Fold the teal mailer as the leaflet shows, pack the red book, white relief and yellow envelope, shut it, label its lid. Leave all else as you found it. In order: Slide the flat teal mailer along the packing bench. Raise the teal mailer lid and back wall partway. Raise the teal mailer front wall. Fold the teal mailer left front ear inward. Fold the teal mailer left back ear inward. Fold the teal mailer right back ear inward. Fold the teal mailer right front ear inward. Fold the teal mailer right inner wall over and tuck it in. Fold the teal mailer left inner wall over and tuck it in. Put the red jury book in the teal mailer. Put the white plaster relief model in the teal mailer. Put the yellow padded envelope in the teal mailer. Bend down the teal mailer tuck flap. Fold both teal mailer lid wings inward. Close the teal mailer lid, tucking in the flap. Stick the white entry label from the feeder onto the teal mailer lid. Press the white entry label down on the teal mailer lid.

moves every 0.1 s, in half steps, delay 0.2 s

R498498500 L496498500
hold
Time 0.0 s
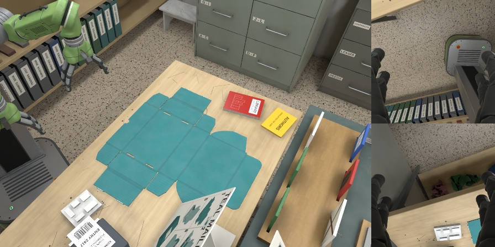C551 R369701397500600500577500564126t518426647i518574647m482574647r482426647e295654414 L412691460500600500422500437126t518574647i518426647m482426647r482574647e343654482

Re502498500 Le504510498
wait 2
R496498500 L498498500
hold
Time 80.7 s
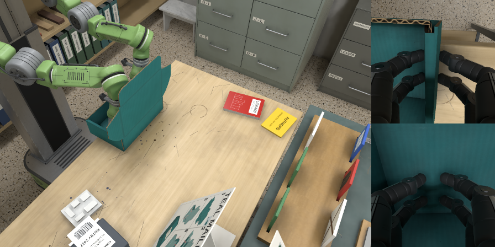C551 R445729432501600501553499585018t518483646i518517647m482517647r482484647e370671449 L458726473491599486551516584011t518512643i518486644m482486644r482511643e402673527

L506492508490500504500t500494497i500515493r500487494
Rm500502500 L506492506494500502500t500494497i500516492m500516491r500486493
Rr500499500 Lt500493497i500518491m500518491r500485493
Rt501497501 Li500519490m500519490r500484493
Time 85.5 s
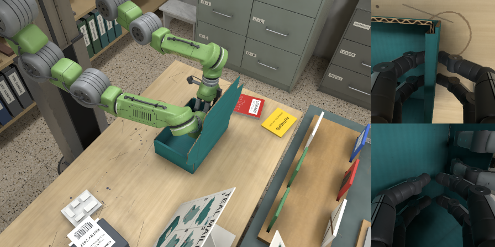C551 R523724429538576552537436567006t518489647i518511647m482511647r482489647e427672426 L521726450495599491552510585004t518511643i518491642m482490642r482510643e464669503

hold
L498498500
R516508510502502498500
R540518521504506496500
R545520529504504496500i500502501
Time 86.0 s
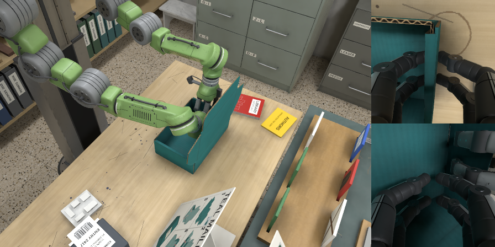C551 R523724429538576552537436567006t518489647i518511646m482511647r482489647e428672426 L521726450495599491552510585004t518511643i518491642m482490643r482510643e464669503

R533514529502502498500 Lt500491496i500515492m500518490r500482491
R516512522i500499500 L498498502t500496498i500507497m500508496r500492496
R504514510 Lt500501500i500500501m500500501r500500501
R496514504 L498496502i500499500m500499500r500501500
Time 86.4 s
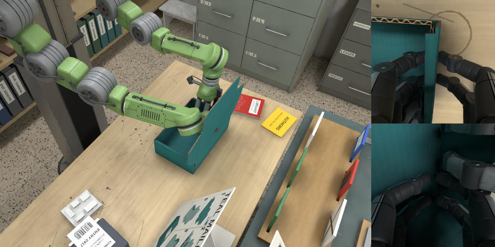C551 R531728435541574553537433565007t518489647i518512647m482511647r482489647e433670427 L521726449495599491552510585004t518511643i518491642m482490643r482510643e464669503

L498496500t500501500i500498500m500498500r500501500
R496510502t500496501 L498496500t500502500i500498499m500498499r500501499
L498494500t500502500i500498500m500498500r500501500
Rt500494502r500497501 L498480502502500498500
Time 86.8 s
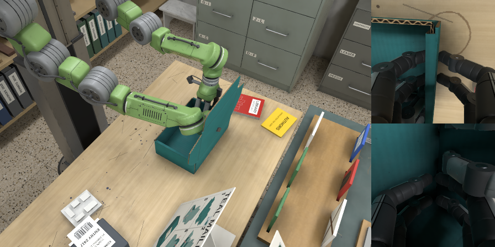C551 R531729435541574553537433565003t518492645i518511647m482511647r482491646e433671427 L521726450495599491552510585009t518514643i518489643m482488643r482513644e464669503

Rr500496501 L496458504506502496500i500499500m500499500r500501500
Rt500493503r500495501 L492438504508504494500t500501501i500496501m500497501r500503501
Rt500492503 L490426504510504494500t500504502i500493502m500494502r500505502
L480438490510504496500t500505503i500492503m500493503r500506503
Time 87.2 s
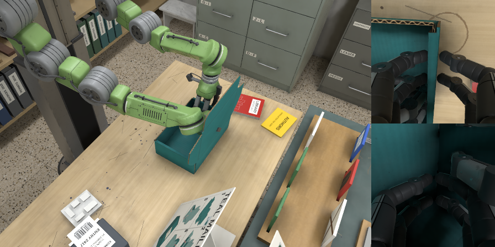C551 R532729435541574553537433565003t518492645i518511647m482511647r482492646e433670427 L521720450497600494553507584012t518515643i518487643m482486643r482514643e463666503

Rt500491503r500494502 L466462473508502498500t500505502i500494502m500494502r500506502
L468484473i500496501m500496501
Rt500491504i500501500r500494502 L484494486t500502501m500497501
Rt500490504r500494502 L498498498500500500500i500498501
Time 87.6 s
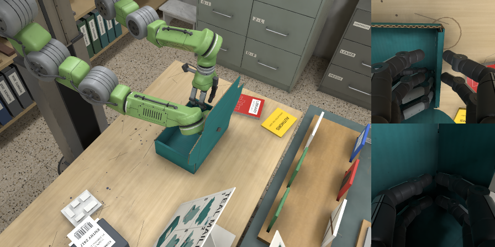C551 R532729435541574553537433565003t518492645i518510647m482511647r482491646e433670427 L516709447500600500555500583026t518521646i518479646m482479646r482521646e461661500

Lt500501500r500501500
Rt500489504r500494502
L502510500
Rt500489504 L504526500500498500500
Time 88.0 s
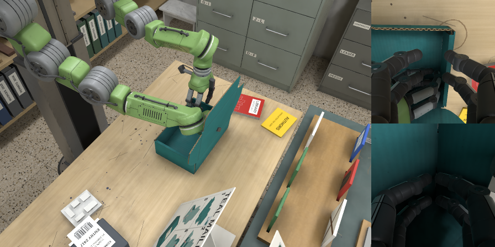C551 R532728435541574553537433565003t518491646i518510646m482511647r482490647e434670427 L515709446500600500555500583030t518522647i518477647m482477647r482522646e461661500

Rt500488504r500494501 L504536502
L502536502
Rt500488504i500502500 L498540502r500502501
Lt500505503r500504502
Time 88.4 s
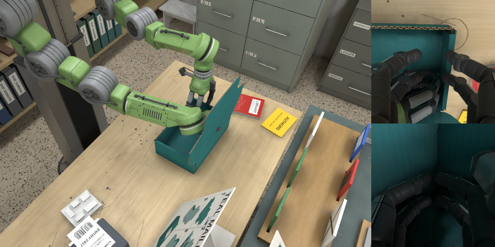C551 R532728435542574553536433565004t518490646i518510646m482511647r482488647e434670427 L516712446501600500554499584028t519521645i518477647m482477647r482520645e462662499

R498504498r500497501 L498516500t500502502i500506499m500505499r500499501
R500492496i500503501 L496488500t500499501i500511497m500510497r500494499
R494488488t501489503 L498478500i500509498m500508498r500495499
R486488480500498500500r500502499 L498480502t500502502i500495501m500496501r500505501
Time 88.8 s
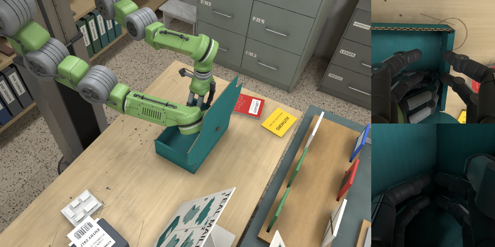C551 R531728435541574553537433565006t518489647i518511646m482511647r482486647e434670427 L516712446501600502555498584025t518521645i518480646m482480646r482519646e462661499

R482492484i500500501r500504499 Li500492502m500492502r500508502
R486496492t500497501i500499500 Lt500503501
R494498498t500499500
Rt499502499
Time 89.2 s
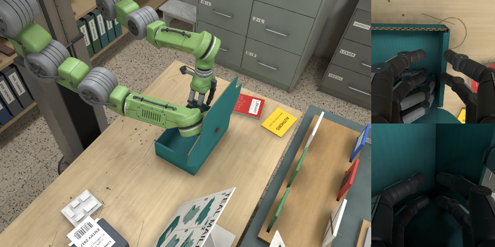C551 R530726432541574554536433565015t519481649i518512647m482511647r482487647e432670426 L516709446500600500554500584028t519522647i518479646m482479646r482521646e461661500

Rt499503499
Rt500506498
Rt500506499
Rt500505499 L494498502
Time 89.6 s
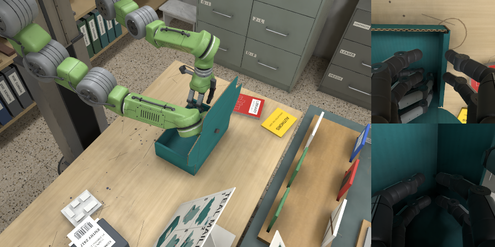C551 R530726432541574554536433565013t518483648i518512647m482511647r482489647e432670425 L516709446500600500554500584030t519523646i518478647m482477646r482523647e461661500

hold
hold
hold
R477486468498500500500t500497500i500503500m500504500r500497500 L506486504490500502500
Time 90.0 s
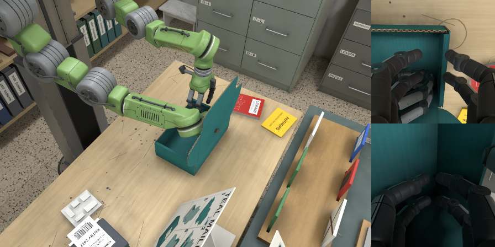C551 R530726432541574554536433565007t518489647i518512647m482511647r482489647e432670425 L516709446500600500554500584030t519523646i518478647m482477646r482523647e461661500

R457468439494498504500t500491500i500508500m500509500r500491500 L512472508482500504500
R447448437488500510500r500492500 L514464508478500506500
R445434451482500516500m500506500 L512466508478500506500
R445428457476500520500 L514468508478500506500
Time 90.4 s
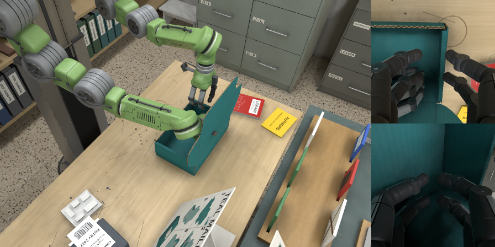C551 R524722424539576552537436567017t518483647i518516647m482516646r482484647e428669423 L518706447498600492554508584030t519523646i518478647m482477646r482523647e462660503

R443430459476500520500t500499500i500502500m500502500r500498500 L514470508478500506500
R437444457476502518500t500497500i500504500m500503500r500497500 L508480506486500504500
R429460455478502514500m500503500r500497500 L502492502
R425468453480500512500
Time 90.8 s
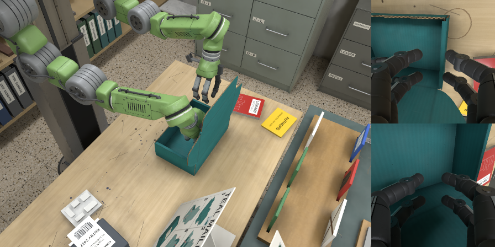C551 R513708414529588538545452575025t518480647i518520647m482520647r482480647e424663424 L521699448493597477554523581030t519523646i518477647m482477646r482523647e464658506

R423470451480500510500
R423470451478500510500
R421472449480500510500t500498500i500502500m500502500r500498500 L500500510t500503500i500497500m500497500r500503500
R417480435484502508500t500492500i500507500m500508500r500492500 L519506548506494500500t500508500i500491500m500491500r500509500
